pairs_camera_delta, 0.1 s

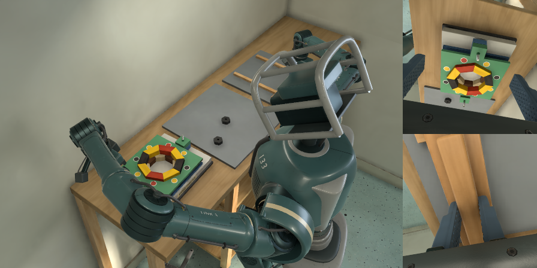R 410 -238 1798, 0 71 70, -77 -45 45, 23. L -240 108 1152, 17 53 83, -80 -42 43, 110. Base. Camera 1139, 0 -71 -70

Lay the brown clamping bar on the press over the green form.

R: position x=+0 y=-3 z=-3 rotation rx=+0.0 ry=-0.1 rz=+0.1 grip=-23 | L: position x=+0 y=+0 z=+0 | base forward=+0 left=+0 turn_left=+0.0
